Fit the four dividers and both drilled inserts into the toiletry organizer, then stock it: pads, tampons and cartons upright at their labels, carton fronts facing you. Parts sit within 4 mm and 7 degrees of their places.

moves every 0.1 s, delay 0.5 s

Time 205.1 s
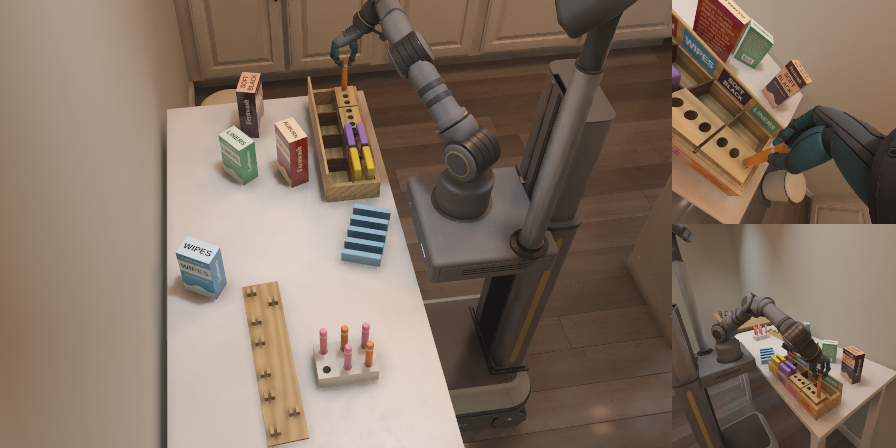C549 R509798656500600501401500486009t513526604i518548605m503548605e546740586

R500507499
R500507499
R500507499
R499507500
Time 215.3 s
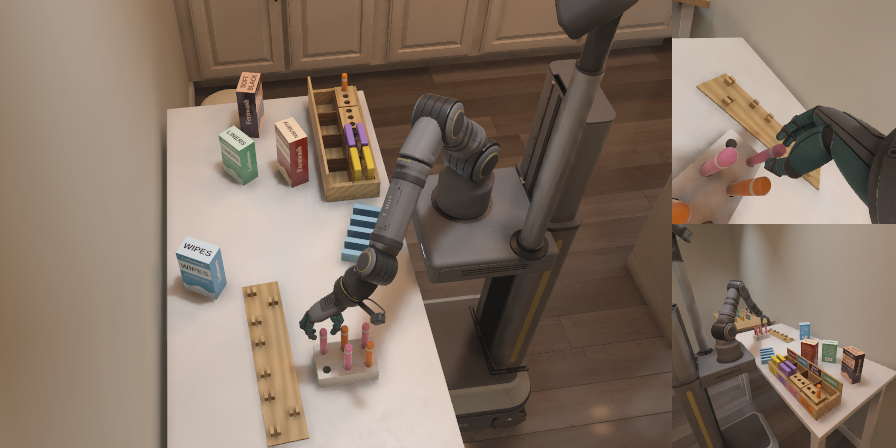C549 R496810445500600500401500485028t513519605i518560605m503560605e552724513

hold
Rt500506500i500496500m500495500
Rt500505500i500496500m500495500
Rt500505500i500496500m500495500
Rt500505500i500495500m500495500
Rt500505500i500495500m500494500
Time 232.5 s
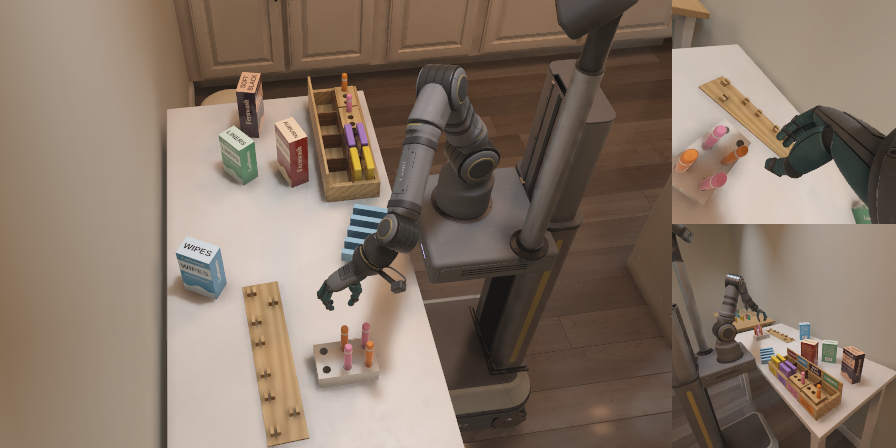C549 R506795452500600500401500485028t512519605i518560605m503559605e554717528

hold
R499499501
R499501501
R499508503500500499500
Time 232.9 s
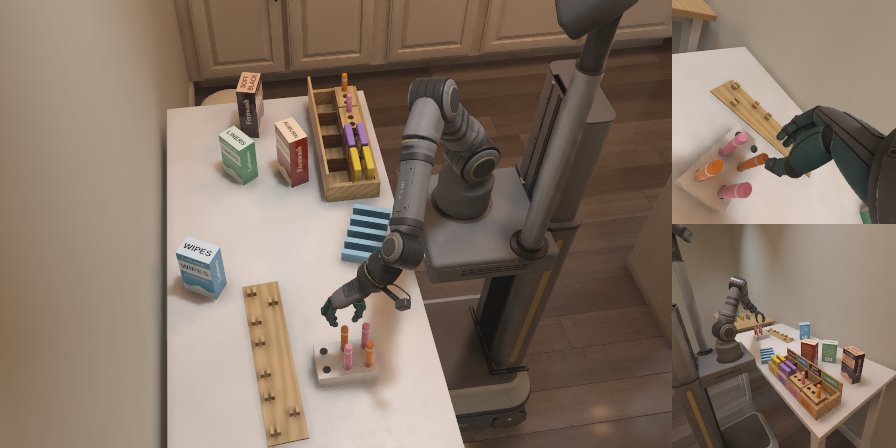C549 R507799446499600500401499485028t512519605i518560605m503559605e550720523

R499517504
R499522504
R500523502
R499519501
R500516501
R500512501
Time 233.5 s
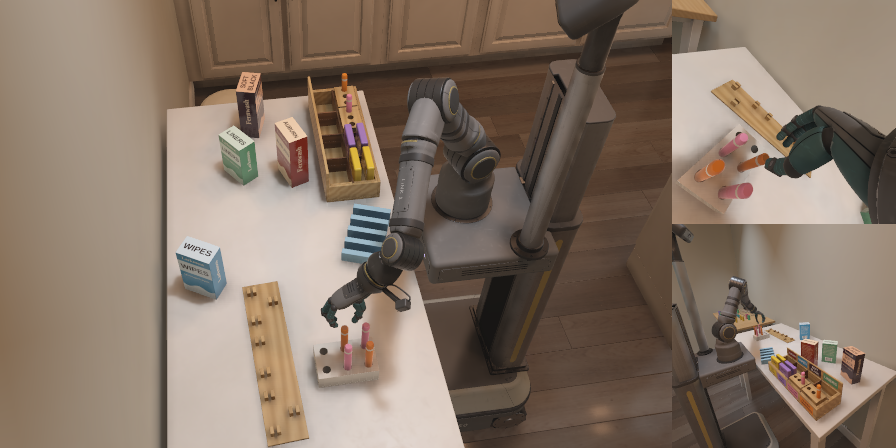C549 R507801447500600500401500485028t512519605i518560605m503559605e550721523

R500508501
hold
hold
R499500501
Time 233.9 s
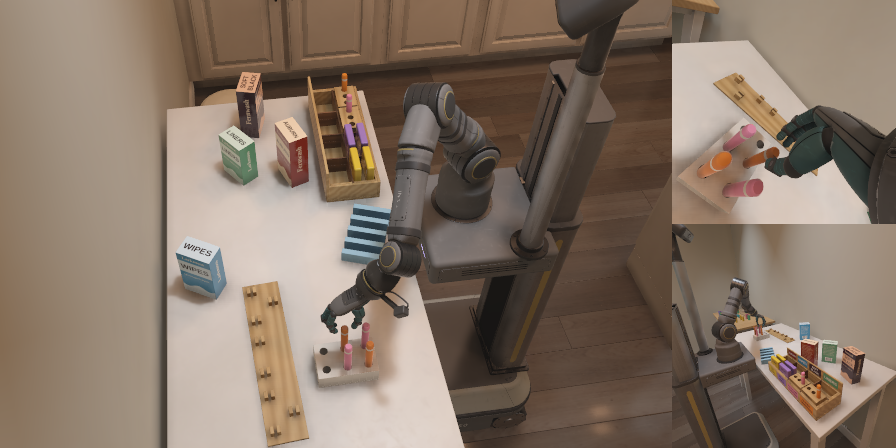C549 R507807447500600500401500485028t512519605i518560605m503559605e548722521

hold
hold
hold
hold
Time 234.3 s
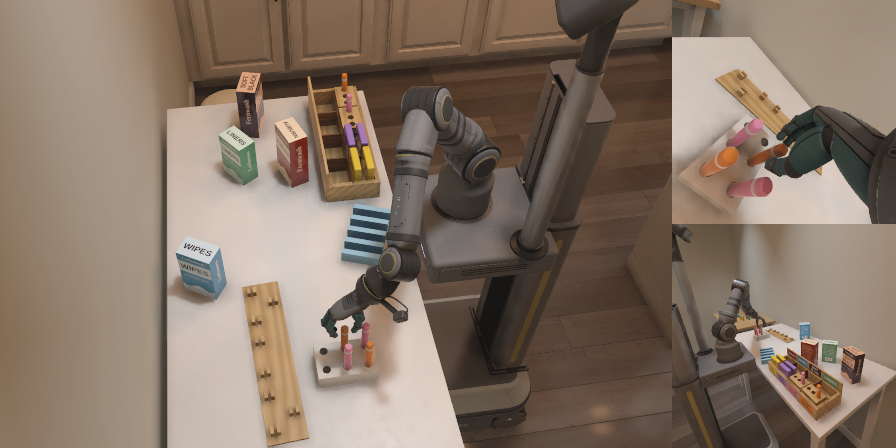C549 R507811447500600500401500485028t512519605i518560605m503559605e547723520

R500499502
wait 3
Rt500504500i500498500m500497500
Rt500506500i500496500m500495500
Ri500496500m500495500
Rt500505500i500496500m500494500
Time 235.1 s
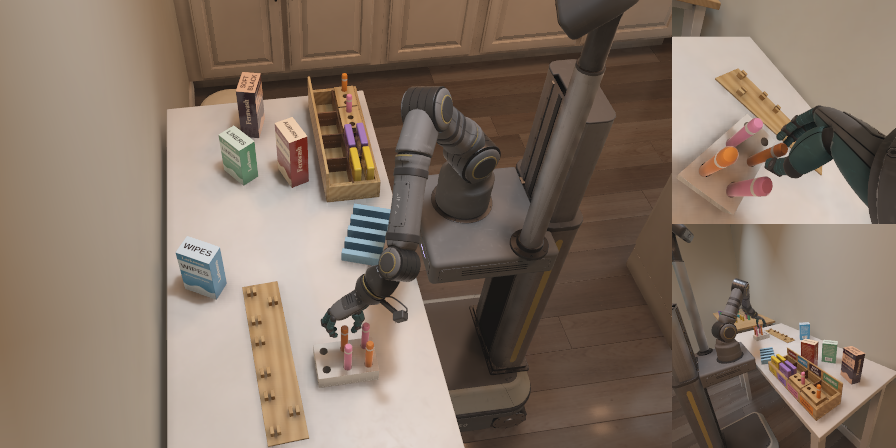C549 R507811447500600500401500485028t512519605i518560605m503559605e547723520

Rt500505500i500496500m500494500
Rt500505500i500496500m500494500
Rt500505500i500496500m500494500
Rt500500499i500495500m500499499
Rt500503499i500499500m500498499
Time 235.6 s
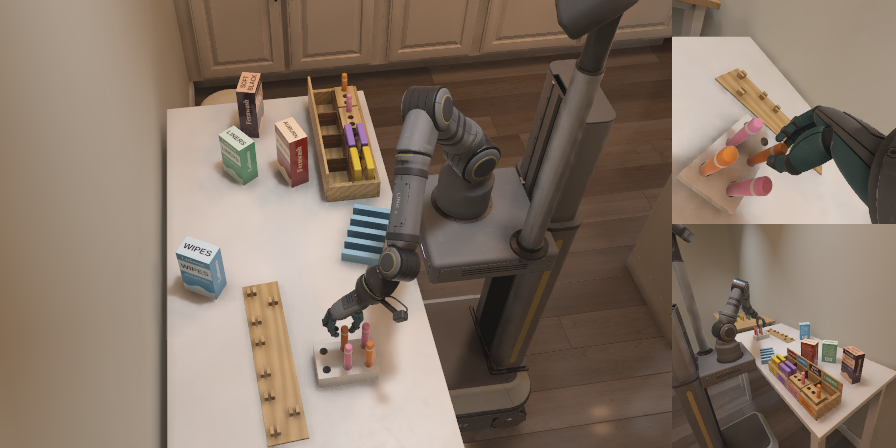C549 R507811447500600500401500485017t512525605i518556605m503554605e547723520

Rt501507498i500498499m500497499
Rt501512497i500497498m501496499
Rt501509498
Rt500508498
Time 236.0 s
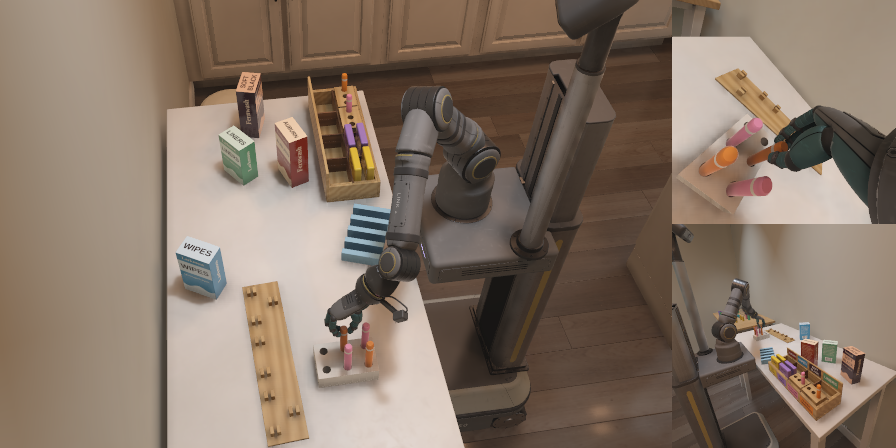C549 R507811447500600500401500485011t513528605i518552605m503549606e547723520

Rt500507498
hold
hold
R499486502
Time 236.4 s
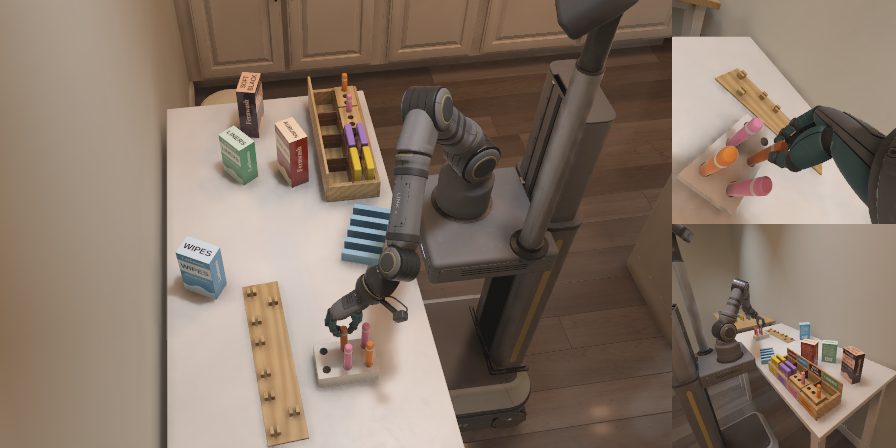C549 R507811447500600500401500485009t513529605i518552605m504549606e547723520

R499473502
R499460502
R499454502e511488514
R498449506
R496446513
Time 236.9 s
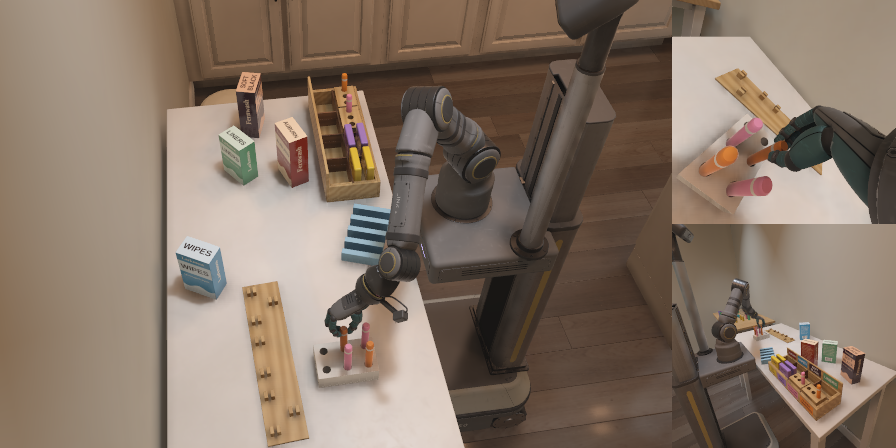C549 R507810448500600500401500485009t513529605i518552605m504549606e548723521

R493446526
R491449538
R487457550
R486465558t500508497i499496499m500496498
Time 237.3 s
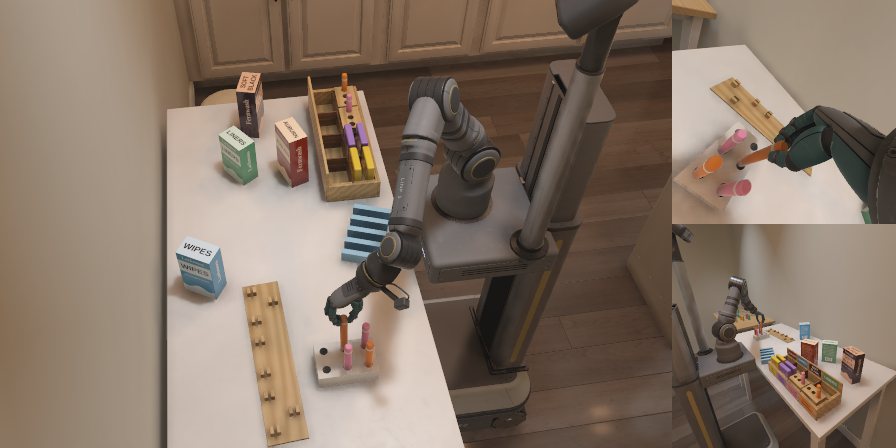C549 R507796448500600500401500485009t513529605i518552605m504549606e552719525

R484473563501501500500t500509497i499495499
R484478566t500510497m500495498
R484483568i500494498
R485487569
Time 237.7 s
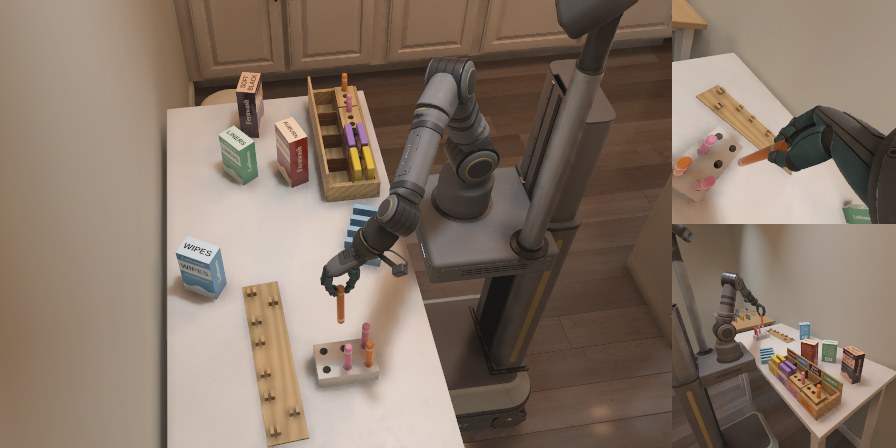C549 R504780458500600499401500484009t513529605i518552605m504549606e563712534

R485490570
R486492570
R487494571
R488495571
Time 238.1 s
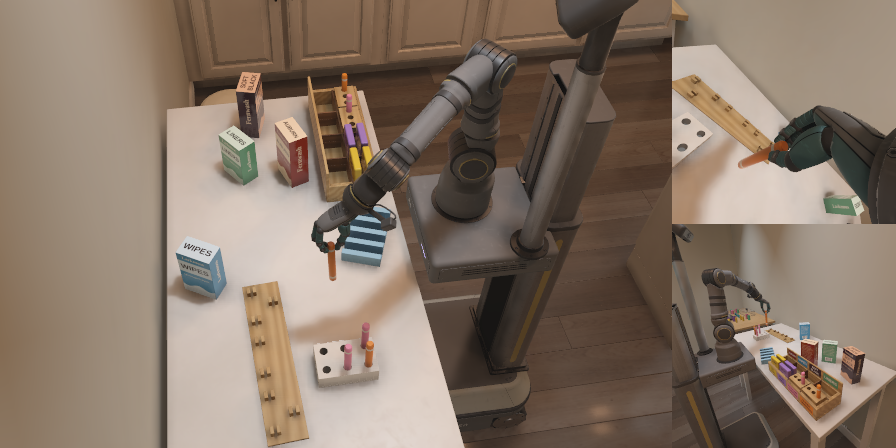C549 R500772479500600500401500485009t513529604i518552605m504549606e582710537

R490497571
R492498571
R493498571
R494499572
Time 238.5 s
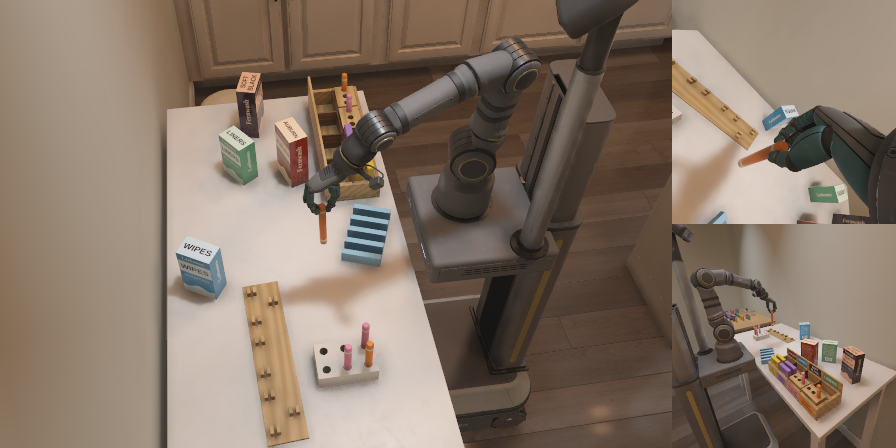C549 R495769501500600499401500485009t513529605i518552605m504549606e592711539

R496499572
R497500572
R499500571
R501500571
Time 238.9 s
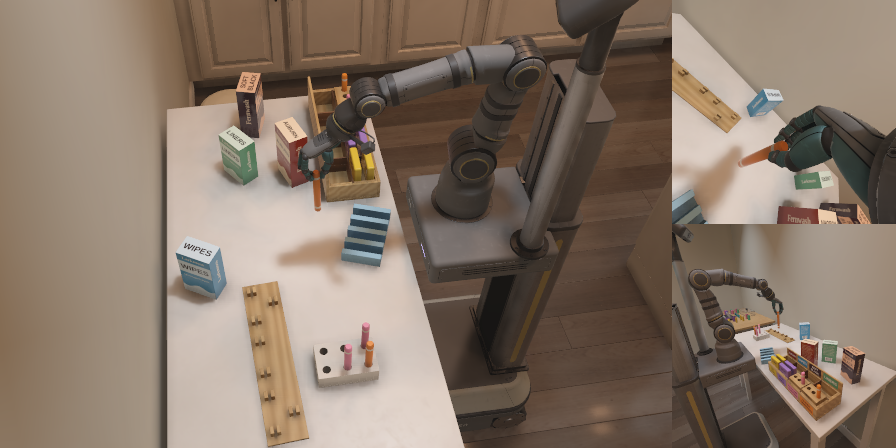C549 R492768524500600499401500485009t513529605i518552605m504549606e594711542

R503501571
R504500572501501500500
R506501571
R508501571
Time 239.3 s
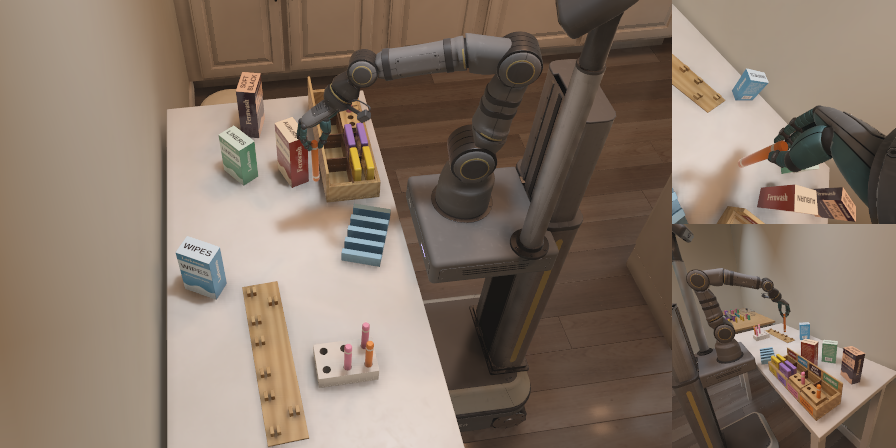C549 R491768547500600499401500485009t513529605i518552605m504549606e593711544

R510502571
R511502571
R512503570
R513504569
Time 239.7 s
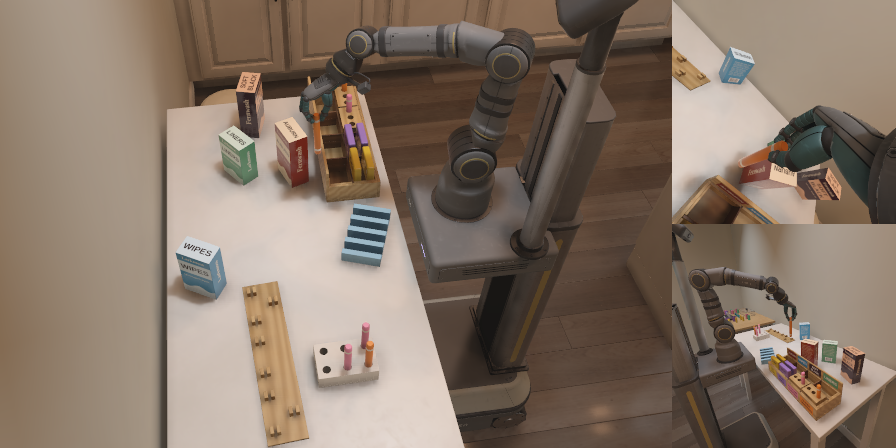C549 R492768571500600499401500485009t513529605i518551605m504549606e588710547

R514505569
R515507569
R516509569
R517511568
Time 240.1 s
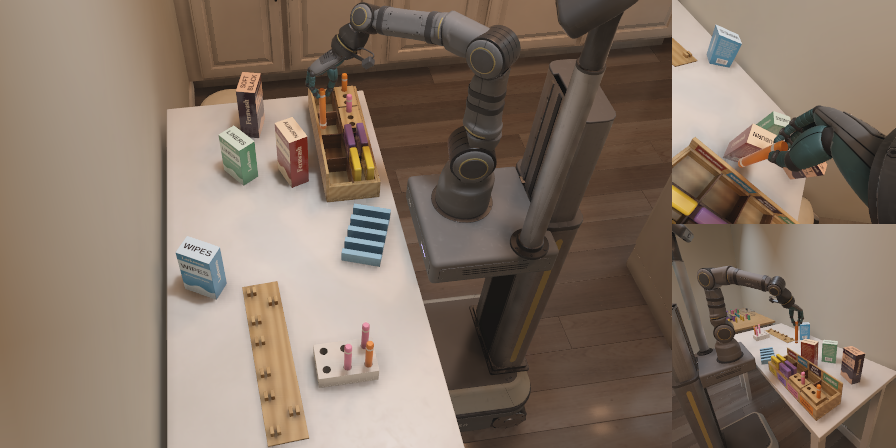C549 R496768594500600499401500485009t513529605i518551605m504549606e578710549

R517514567
R518518565
R517525561
R516530554
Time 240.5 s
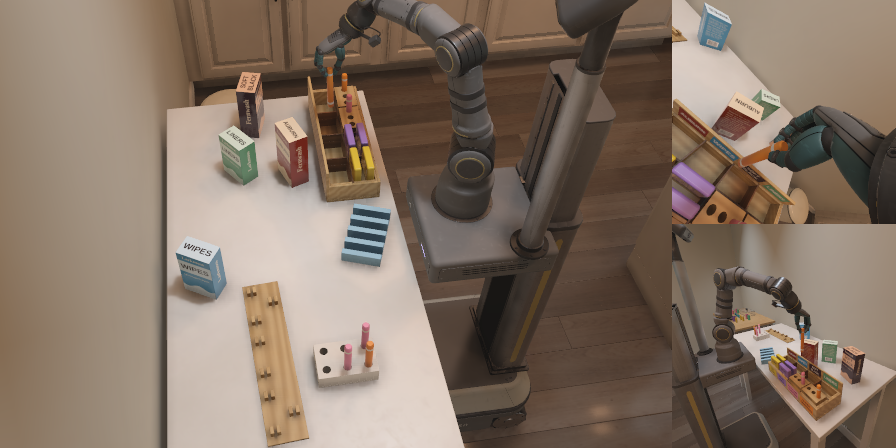C549 R501770616500600500401500485009t513529605i518551605m504549606e562713555

R512534542t499510497i499495499
R509534530
R505530517
R502524509
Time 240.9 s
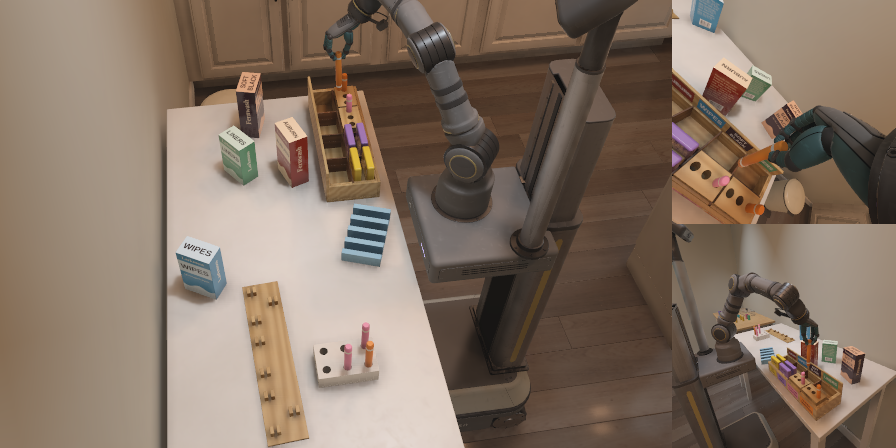C549 R506776638500600500401500485009t513529605i518551605m504549606e551722569

R500515503
hold
hold
R499500499500500499500
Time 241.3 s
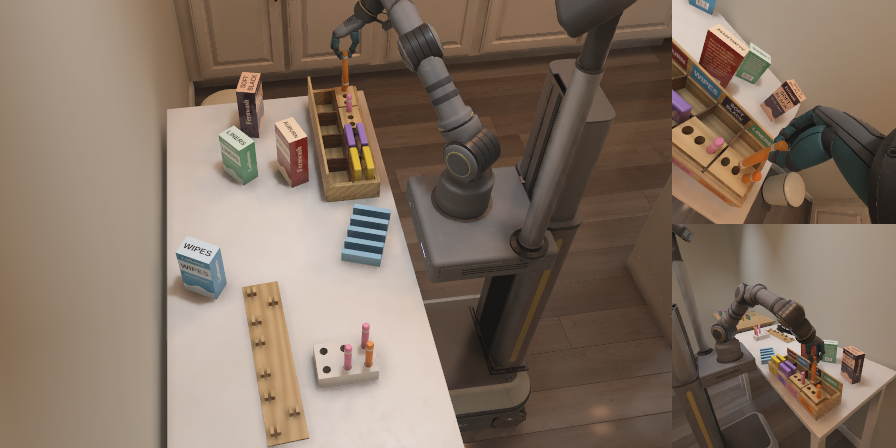C549 R510787650500600500401500485009t513529605i518552605m504549606e549731580

R499499499
hold
hold
R501500499500500502500
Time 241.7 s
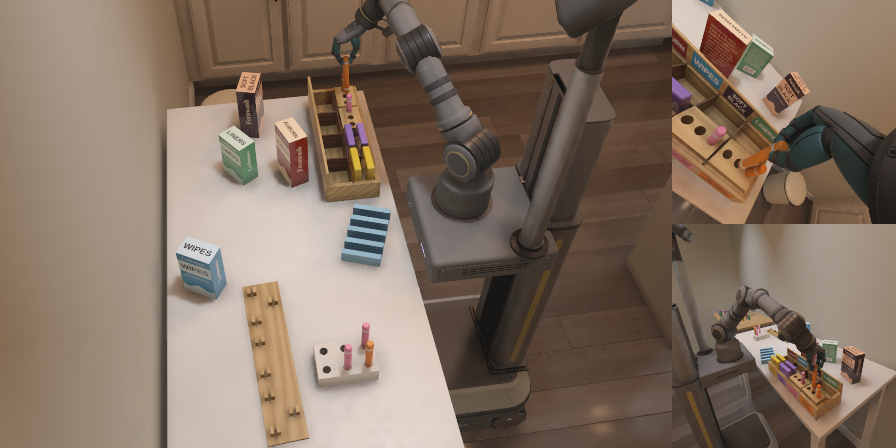C549 R510791651500600500401500485009t513529605i518552605m504549606e549732581

R502502498499500504500
R502504498499500505500
R501505498499500504500
R500506499
R500506499
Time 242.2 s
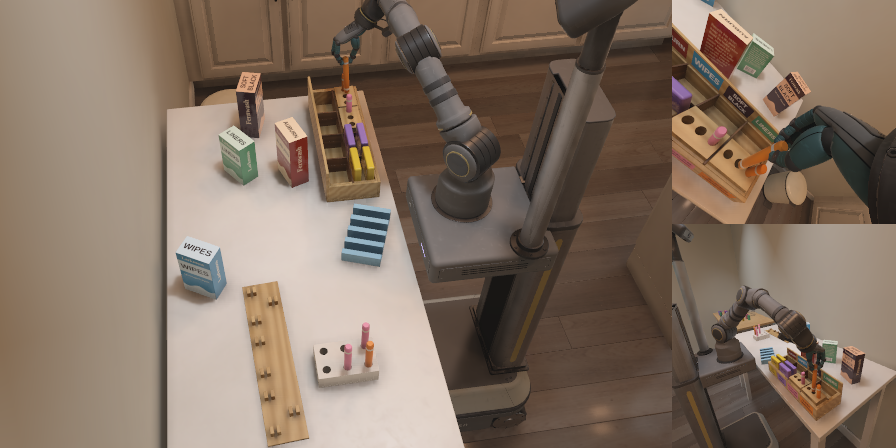C549 R510790650500600500401500485009t513529605i518552605m504549606e549732581

R500507500
R500507500
R499508500
R499507499
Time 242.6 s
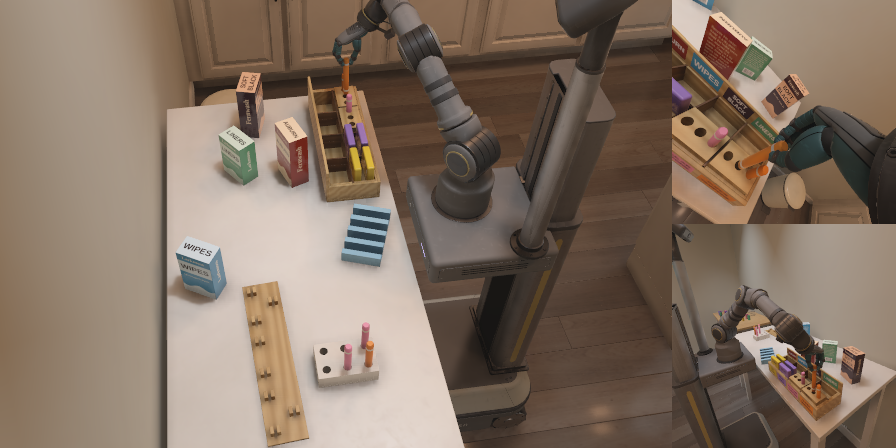C549 R510792650496600499401495485009t513529605i518552605m504549606e550731582

R499507499
R500507499
R500507500
R500507500
